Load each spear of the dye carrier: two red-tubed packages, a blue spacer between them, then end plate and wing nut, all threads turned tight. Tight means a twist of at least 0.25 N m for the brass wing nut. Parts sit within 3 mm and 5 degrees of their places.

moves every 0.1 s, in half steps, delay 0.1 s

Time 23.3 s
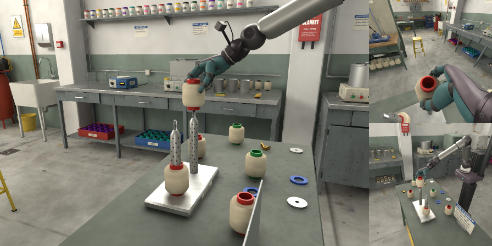C516 R507531463448580472451498587066t516507625i524588626m506587625r490543556l478542551e620450419

R504558500
R504556502
R504558502
R504570502
R504586502
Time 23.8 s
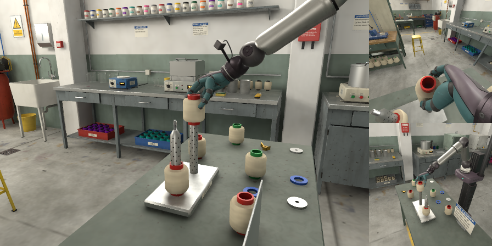C516 R507544463448581472451498587066t515507625i524588626m506587625r490543556l478542551e616453423

R504600502
R504606502
R504608500
R504608500
R504608500
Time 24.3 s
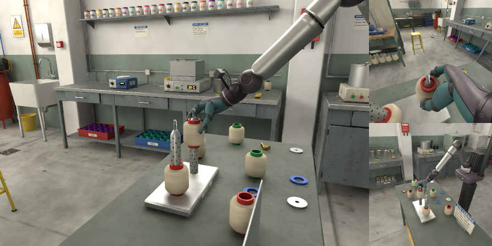C516 R507564463448581472451498587066t515507625i524588626m506587625r490543556l478542551e608461435

R504604502
R504588502
R504568502
R504546500t499522498i500489500
R504530500
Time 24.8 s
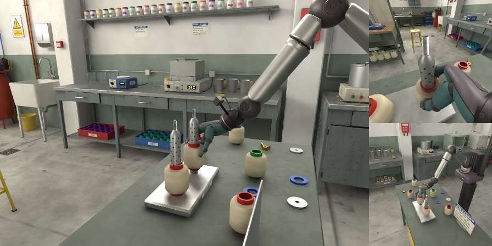C516 R507585463448581472451498587066t516506625i524588626m506587625r490543556l478542551e601474445

R504518500
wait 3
Rt500511500i499495500m499494500
R506498502t499500500i499500500m500499500
R512486506t500498500i500502500m500502500
R522472510t500496500i500504500m500504500
